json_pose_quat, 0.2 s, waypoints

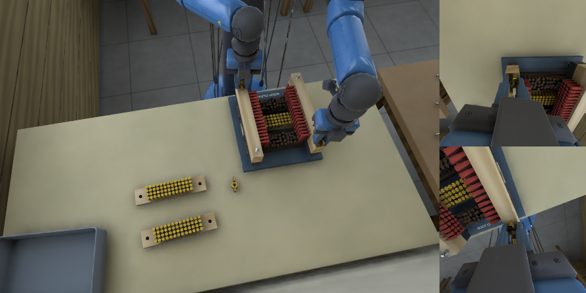R 281 -92 124, 0 0 -100, -21 -98 0, 18. L 506 90 125, 0 0 -100, -21 -98 0, 18. Base. Camera 757 -234 789, -38 5 -92, 17 99 -1
{"right": {"position": [0.281, -0.092, 0.124], "rotation": [0.001, -0.995, 0.105, 0.001], "gripper": 0.018}, "left": {"position": [0.506, 0.090, 0.125], "rotation": [0.002, -0.994, 0.105, -0.001], "gripper": 0.018}, "base": [0.000, 0.000, 0.000]}

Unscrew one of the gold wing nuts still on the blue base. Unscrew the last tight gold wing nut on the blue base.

{"right": {"position": [0.282, -0.092, 0.124], "rotation": [0.000, -1.000, -0.010, 0.001], "gripper": 0.000}, "left": {"position": [0.506, 0.090, 0.124], "rotation": [0.002, -1.000, -0.009, 0.000], "gripper": 0.000}}
